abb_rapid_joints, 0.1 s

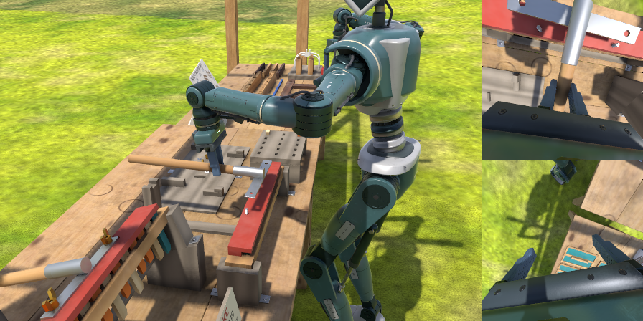R joints 110 98 -91 134 -79 106 -103, 266 -380 266, -1 0 -100, 64 77 -1, 110. L joints 108 100 -107 104 -89 101 -160, 288 523 186, -16 -4 -99, -26 97 0, 23. Torso joints 444. Base. Camera -311 1387 703, 47 -77 -43, -86 -51 -3
T_ROB_R: MoveAbsJ [110.0,98.3,-91.0,133.9,-78.6,105.9,-103.1], vmax, fine, tool0;
T_ROB_R: g_MoveTo 110.0;
T_ROB_L: MoveAbsJ [107.7,99.6,-106.5,104.3,-89.4,100.5,-159.6], vmax, fine, tool0;
T_ROB_L: g_MoveTo 23.3;
Set_torso [444.1];
Set_base [0.0,0.0,0.0];

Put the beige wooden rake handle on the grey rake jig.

T_ROB_R: MoveAbsJ [109.9,98.6,-91.1,133.8,-78.8,105.8,-103.5], vmax, fine, tool0;
T_ROB_L: MoveAbsJ [107.8,99.6,-106.4,104.6,-89.5,100.7,-159.3], vmax, fine, tool0;
T_ROB_L: g_MoveTo 0.2;
Set_base [-2.6,3.2,2.7];
